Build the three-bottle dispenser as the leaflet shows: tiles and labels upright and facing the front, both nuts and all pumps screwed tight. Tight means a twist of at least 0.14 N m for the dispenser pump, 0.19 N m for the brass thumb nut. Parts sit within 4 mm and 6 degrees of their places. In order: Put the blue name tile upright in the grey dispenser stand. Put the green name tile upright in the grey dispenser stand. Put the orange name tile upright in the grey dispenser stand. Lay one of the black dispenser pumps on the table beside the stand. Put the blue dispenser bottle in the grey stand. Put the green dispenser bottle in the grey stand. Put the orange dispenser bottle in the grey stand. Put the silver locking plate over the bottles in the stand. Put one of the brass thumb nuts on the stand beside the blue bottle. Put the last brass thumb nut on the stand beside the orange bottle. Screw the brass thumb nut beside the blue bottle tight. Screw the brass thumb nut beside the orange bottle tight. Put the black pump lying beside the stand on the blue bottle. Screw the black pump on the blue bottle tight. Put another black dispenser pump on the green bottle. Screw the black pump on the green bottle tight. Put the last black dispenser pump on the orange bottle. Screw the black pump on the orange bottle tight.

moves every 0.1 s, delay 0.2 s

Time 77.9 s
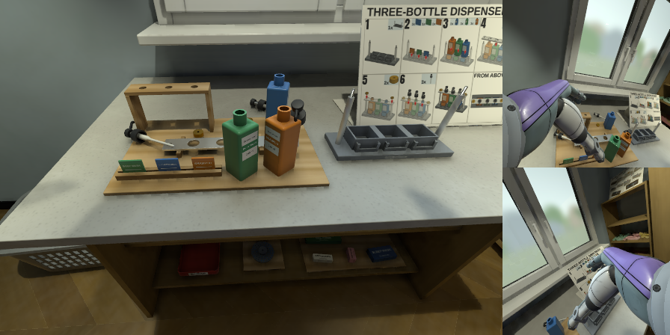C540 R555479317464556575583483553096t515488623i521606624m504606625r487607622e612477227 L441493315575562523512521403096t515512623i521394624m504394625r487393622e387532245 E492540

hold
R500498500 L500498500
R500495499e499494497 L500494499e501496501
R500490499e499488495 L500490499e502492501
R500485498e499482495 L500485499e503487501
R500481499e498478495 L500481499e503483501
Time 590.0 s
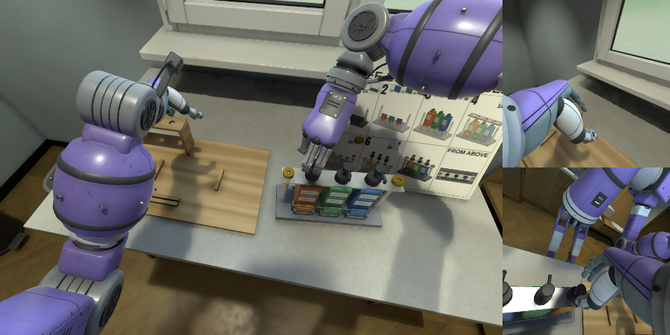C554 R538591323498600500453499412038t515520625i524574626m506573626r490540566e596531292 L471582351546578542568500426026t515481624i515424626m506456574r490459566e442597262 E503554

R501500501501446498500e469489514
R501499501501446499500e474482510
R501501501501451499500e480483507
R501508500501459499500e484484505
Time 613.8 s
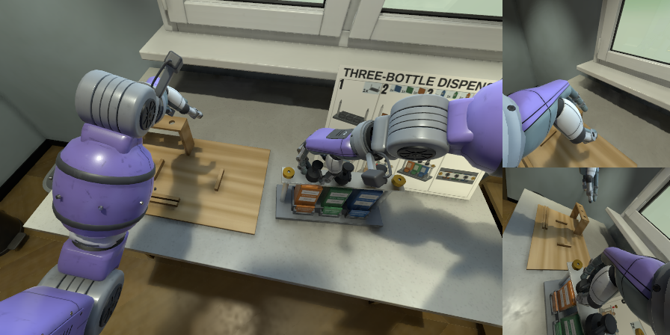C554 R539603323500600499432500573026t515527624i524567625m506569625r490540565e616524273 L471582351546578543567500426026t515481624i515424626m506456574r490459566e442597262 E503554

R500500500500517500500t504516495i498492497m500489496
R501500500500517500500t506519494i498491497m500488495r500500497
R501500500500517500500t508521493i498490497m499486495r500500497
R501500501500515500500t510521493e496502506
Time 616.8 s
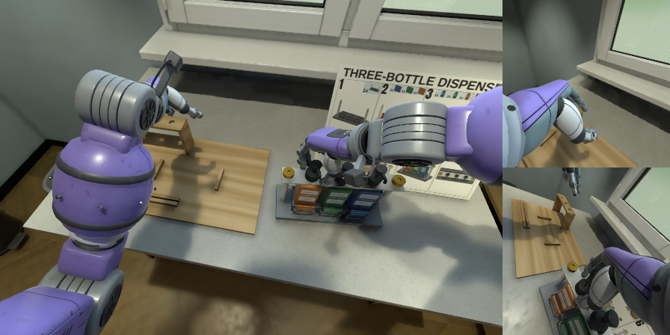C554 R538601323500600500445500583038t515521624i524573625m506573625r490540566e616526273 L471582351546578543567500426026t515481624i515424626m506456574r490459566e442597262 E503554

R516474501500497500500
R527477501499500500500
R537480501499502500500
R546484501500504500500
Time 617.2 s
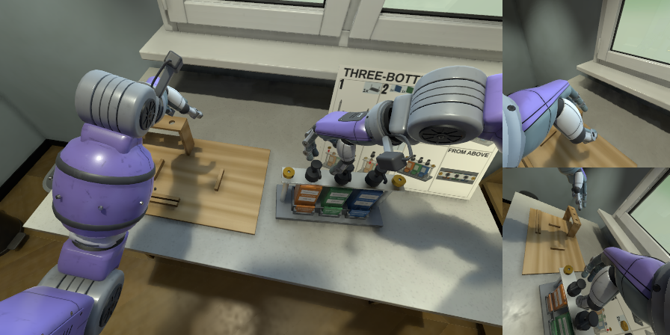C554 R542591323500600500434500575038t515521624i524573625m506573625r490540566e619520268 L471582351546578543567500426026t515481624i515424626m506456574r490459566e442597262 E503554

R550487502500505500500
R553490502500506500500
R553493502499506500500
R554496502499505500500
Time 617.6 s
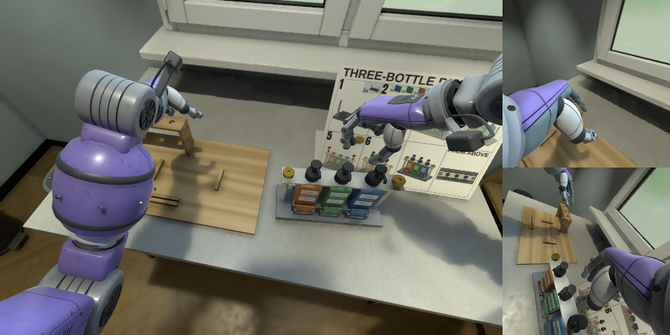C554 R560584324500600500438500578038t515521624i524573625m506573625r490540566e627520253 L471582351546578543567500426026t515481624i515424626m506456574r490459566e442597262 E503554

R553498503500505500500
R553500502500505500500
R555500502500505499500
R553500502500505499500
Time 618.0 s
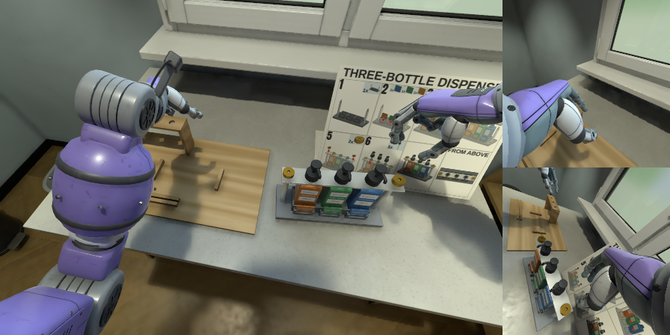C554 R582582325499600500444500583038t515521624i524573625m506573625r490540566e630524240 L471582351546578543567500426026t515481624i515424626m506456574r490459566e442597262 E503554

R553500502499506500500
R553500502500506500500
R552500502500505499500
R546501502500504499500
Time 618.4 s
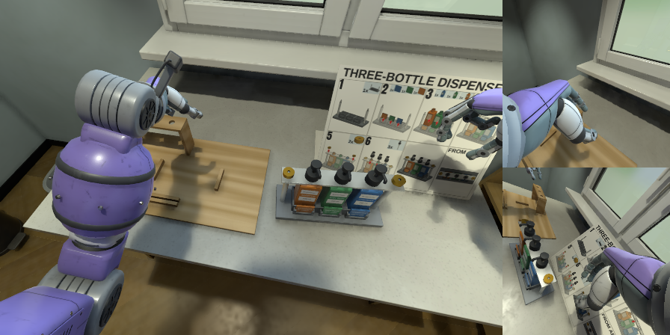C554 R606582325499600499451500587038t515521624i524573625m506573625r490540566e631527233 L471582351546578543567500426026t515481624i515424626m506456574r490459566e442597262 E503554

R539500502500504500500
R527500501
R517500501500502499500
R508500501500501499500
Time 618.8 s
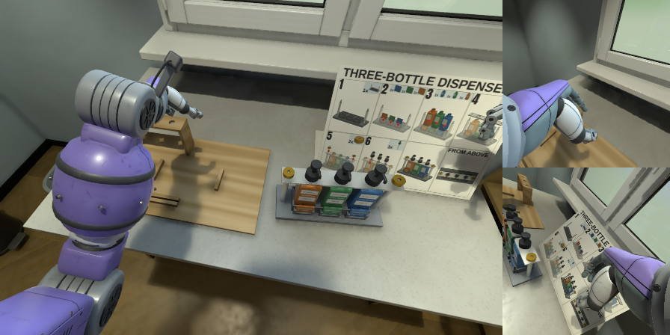C554 R625582326498600500457500590038t515521624i524573625m506573625r490540566e631527233 L471582351546578543567500426026t515481624i515424626m506456574r490459566e442597262 E503554

hold
hold
hold
hold
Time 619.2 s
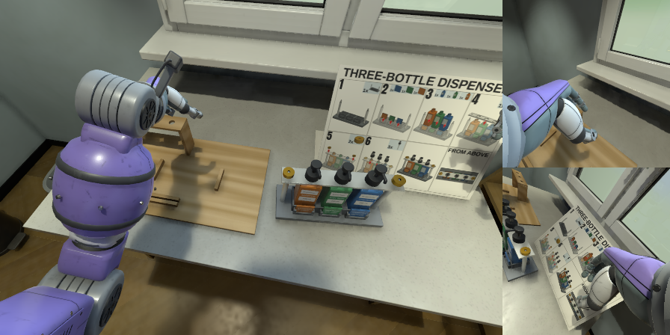C554 R630582327499600500458500591038t515521624i524573625m506573625r490540566e631527234 L471582351546578543567500426026t515481624i515424626m506456574r490459566e442597262 E503554

hold
hold
hold
hold
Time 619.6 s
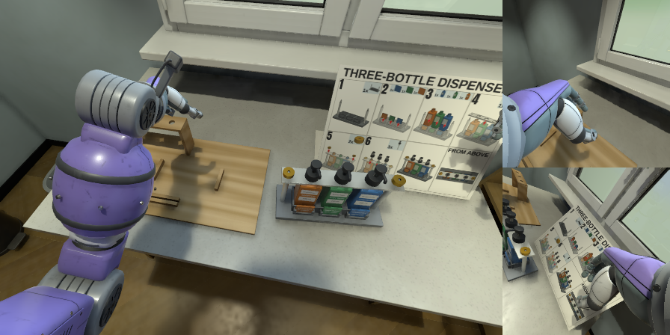C554 R630582327499600500458500591038t515521624i524573625m506573625r490540566e631527234 L471582351546578543567500426026t515481624i515424626m506456574r490459566e442597262 E503554

hold
hold
hold
hold
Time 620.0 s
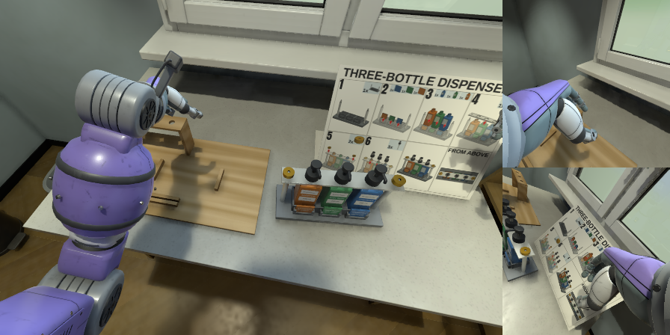C554 R630582327499600500458500591038t515521624i524573625m506573625r490540566e631527234 L471582351546578543567500426026t515481624i515424626m506456574r490459566e442597262 E503554

done
